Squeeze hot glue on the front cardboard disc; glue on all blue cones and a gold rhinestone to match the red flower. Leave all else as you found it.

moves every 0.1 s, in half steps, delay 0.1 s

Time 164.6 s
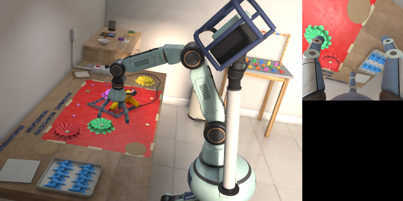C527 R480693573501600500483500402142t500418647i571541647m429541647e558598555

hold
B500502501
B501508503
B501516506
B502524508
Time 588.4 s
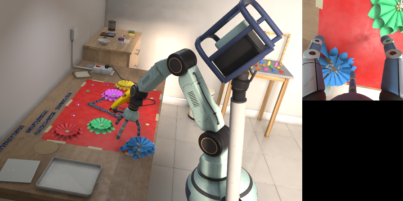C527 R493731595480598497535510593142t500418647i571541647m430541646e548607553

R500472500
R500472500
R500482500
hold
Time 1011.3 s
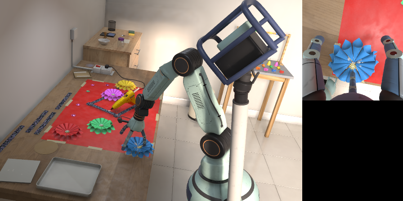C527 R501735577480598497535510593142t500418647i571541647m429542646e551603543

hold
hold
hold
Rm500499500
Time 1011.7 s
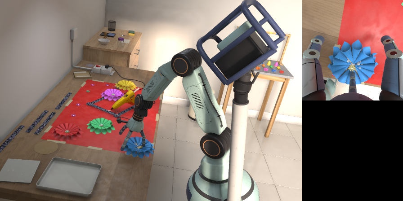C527 R501735577480598497535510593142t500418647i571541647m429541647e550603543

hold
Rm500498500
R496502500
R494502500
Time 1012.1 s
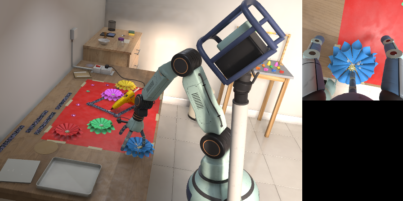C527 R500735577480598497535510593142t500418647i571541647m429541646e550603543

hold
R498500499
hold
Rm500500501
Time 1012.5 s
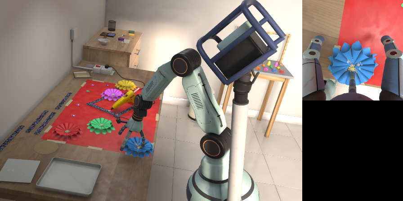C527 R500735577480598497535510593142t500418647i571541647m429540646e550603543

hold
hold
hold
hold
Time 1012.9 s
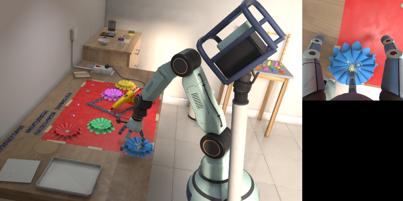C527 R500735577480598497535510593142t500418647i571541647m429541647e550603543

hold
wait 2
Rm500500499
hold
hold
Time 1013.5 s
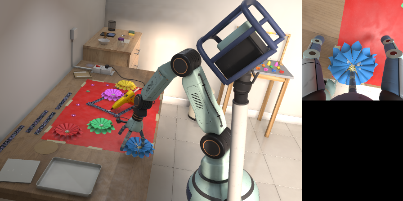C527 R500735577480598497535510593142t500418647i571541647m429541647e550603543

hold
R502496501
R504490501
R506486500
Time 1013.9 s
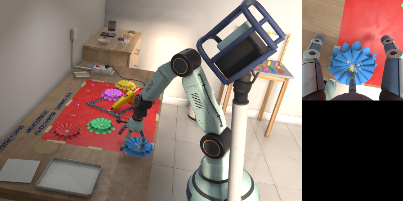C527 R500735577480598497535510593142t500418647i571541647m429541646e551603543

R506486500
R504490500
R504492501
hold
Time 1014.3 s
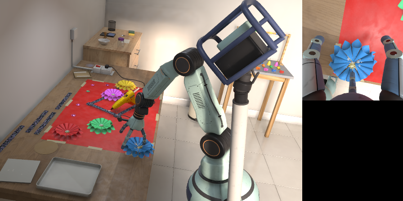C527 R501732577480598497535510593142t500418647i571541647m429541646e553601542

hold
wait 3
R493500497
R484500496
R470500494
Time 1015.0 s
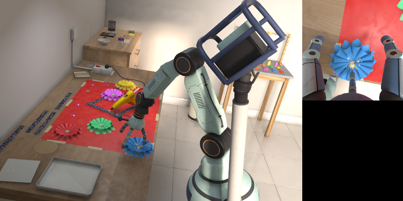C527 R500732576480598497535510593142t500418647i571541647m429541646e552602542

R458502492499498502500
R460510493
R467518496
R482518497
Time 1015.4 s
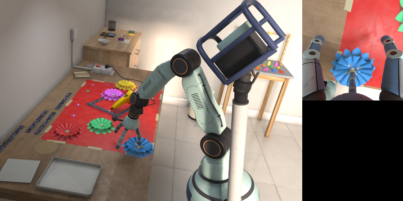C527 R492733575479598497535511593142t500418647i571541647m429541646e548605543

R494514500
R500506500
hold
hold
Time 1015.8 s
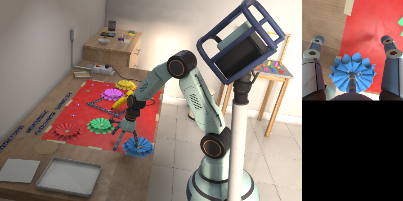C527 R491736575479598496535511593142t500418647i571541647m429541646e546606543

R504502501
R504504501
hold
R502502501
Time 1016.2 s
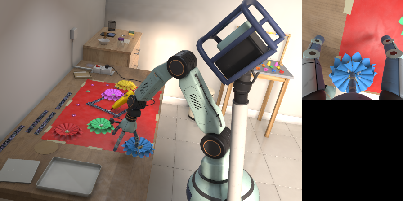C527 R491736575479598497535511593142t500418647i571541647m429541646e546606543

hold
R500500500
Rm500501501
R503500499
R504502500
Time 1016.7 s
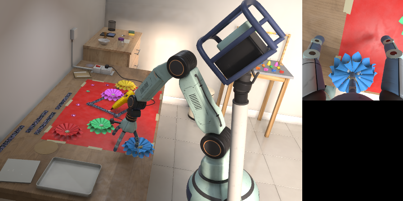C527 R492736575479598497535511593142t500418647i571541647m428541646e546606543

Rm501499500
hold
hold
R502502501
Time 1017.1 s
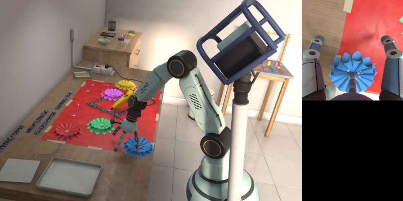C527 R492736575479598497534511593142t500418647i571541647m429541647e546606544

R504502501
R504500501
R502500501
hold
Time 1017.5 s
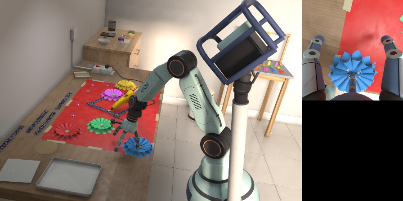C527 R493737575479598497535511593142t500418647i571541647m429541647e547606544

hold
hold
R503500499
R504500500
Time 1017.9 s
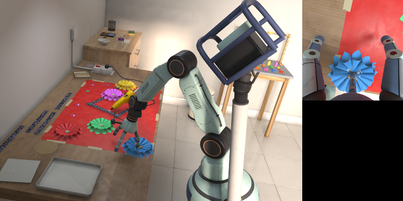C527 R493737575479598497535511593142t500418647i571541647m429541647e547606544

R506500502
R507500503
R508500501
R506500500
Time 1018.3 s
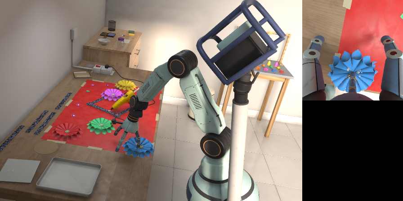C527 R495737576479598496535511593142t500418647i571541647m429541647e547605544

R506500502
R506498502
R506498502
R504498501
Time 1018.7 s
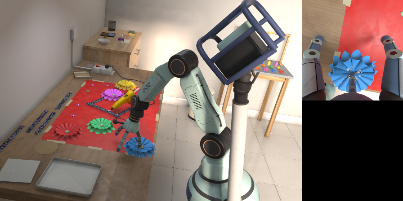C527 R496736576479598497534511593142t500418647i571541647m429541647e548605544

R502500501
hold
hold
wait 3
R500490500
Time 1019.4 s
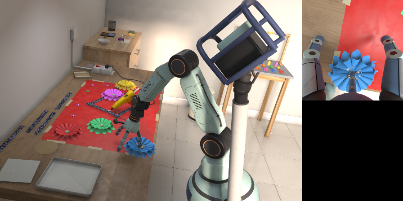C527 R496736576479598497535511593142t500418647i571541647m429541647e548605544

R504480500
R527472502
R553470508
R569478510
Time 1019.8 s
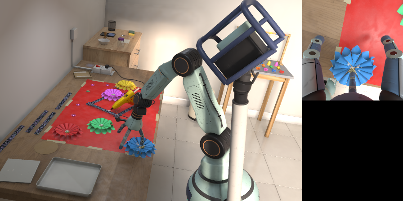C527 R502731577479598497534511593142t500418647i571541647m429541647e554601541

R571490511
R551496507
R528498505501500498500
R510500502
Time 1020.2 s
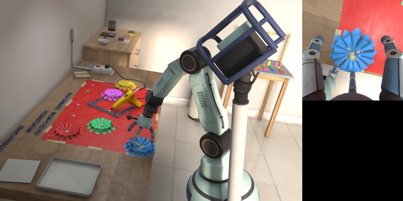C527 R513729578479598497535511593142t500418647i571541647m429541647e559598540

hold
hold
hold
hold
hold
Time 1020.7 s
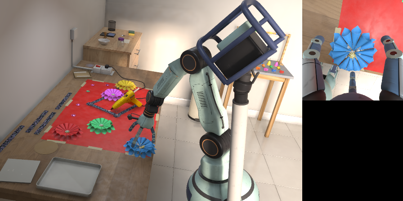C527 R513729578479598497535510593142t500418647i571541647m429541647e559598540

hold
R502486501
R502474501
R500480500
hold
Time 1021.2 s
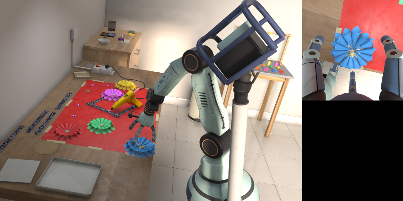C527 R514726578479598497535510593142t500418647i571541647m429541647e561596538

hold
R500500500
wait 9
Rt500496498i506503497m498501499
Rt500498499m506496503
hold
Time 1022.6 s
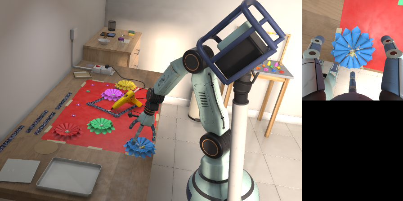C527 R513726578479598497535510593142t500416646i573542646m429541646e561596538

Ri503502498
Rm507497502
Rm507497502
Rm507497502
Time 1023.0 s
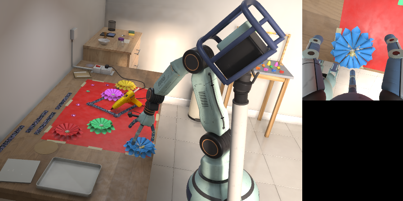C527 R513726578479598497535510593142t500416646i577545643m437537650e561596538

Ri501500500m506496502
Rm506496502
Rm506496502
Rm506496501
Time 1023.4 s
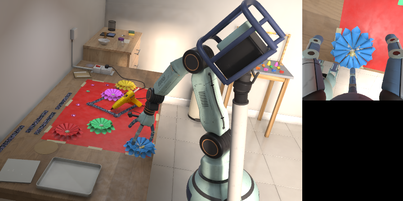C527 R513726578479598497535510593142t500416646i578545643m444532652e561596538

Rm507496501
R501498503m507496501
R500490511505492498500m507496501
R499480525514484497500t500501500m507496501
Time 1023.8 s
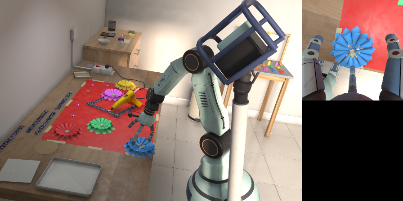C527 R514725579480598497534510594138t500416646i578545643m451528653e562596538

R493474555529474497500m507496500
R484468584544466498500m506497500
R462458597550470505500t500502501m504498500
R443450596546480514500t500502501m504498500
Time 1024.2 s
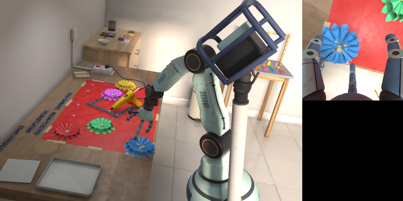C527 R511719594480596517514485598131t500417646i578545643m459524654e563595537

R430456595543490521500t500502501
R423472596539498526500t500501500
R418496603539502526500
R420516610539502526500t500501500
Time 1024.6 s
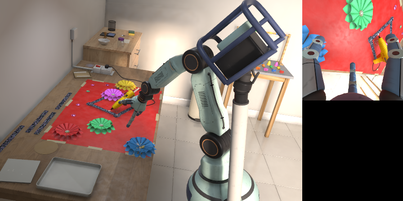C527 R495711616464583543512458590128t500419647i578545643m462522654e557599543

R414516612545496527500t500502500m501499499
R412502607554488526500
R408480590569470510500t500502501
R405468570584454495500t500503501m502499500
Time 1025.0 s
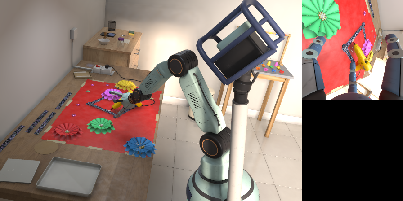C527 R476712640448555565516431571125t500421647i578545643m463521653e544613556

R422486544582456489500m503499500
R455516532569466493500t500501500m503499499
R526540549540490501500t500501500
R596556577513514510500t500501500m501499499
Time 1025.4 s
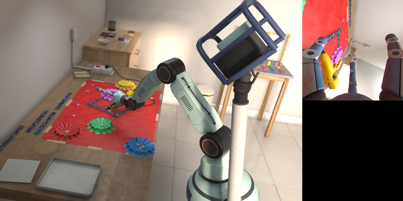C527 R462710650431522569495404527122t500424648i578545643m466520652e537627567

R632554585497524512500m501499499
R634546575494524510500t500502500m502498499
R630540563492524510500
R623538553492524510500t500502500m502499499
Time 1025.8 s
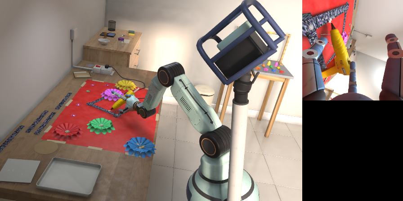C527 R490720668442518579507404527119t500426648i578545643m467519651e544633580

R595528538494520509500t500502500m502499499
R565520521496514505500t500502500m502499499
R530508510t500503500m502499499
R509502504499502502500t500503500m502499499
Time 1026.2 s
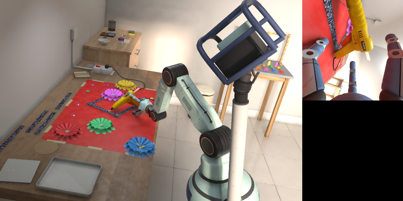C527 R509726675451519585516406530115t500428648i578545643m470518650e548635585

Rt500503500m502499499
Rt500503500m502499499
Rm502499499
Rt500503500m502499499
Rt500503500m502499499
Rt500503500m502499499
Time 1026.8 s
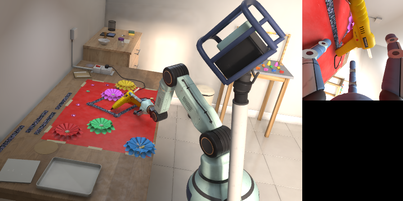C527 R509726675451519585517406530108t500435648i578545643m473515648e548635585

Rt500503500m502499499
Rt500503500m502499499
Rt500503500
hold
Rt500502500
Rt500502500
hold
Rt500502500
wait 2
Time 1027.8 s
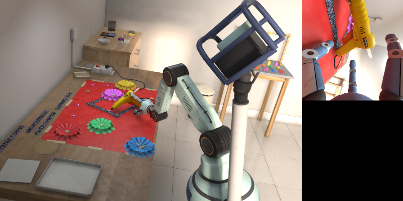C527 R509726675451519585517406530103t500441648i578545643m475514647e548635585

R497502507t500502500
R491504516t500502499
R484508530
R476508544497500501500t500501499
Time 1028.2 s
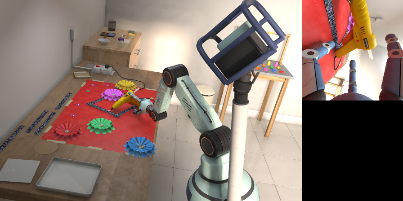C527 R507727679451519585517406530101t500443647i578545643m475514647e547638586

R472508549t500501500
R473504547
R480502533
R491500518
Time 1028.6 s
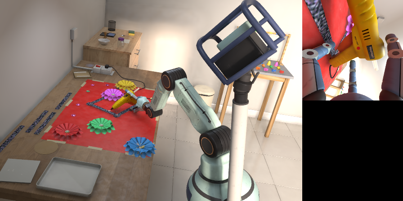C527 R502728688451519585517407531101t500444647i578545643m475514647e547643589

hold
R499500502
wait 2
Rt500502500i488494504m505497500
hold
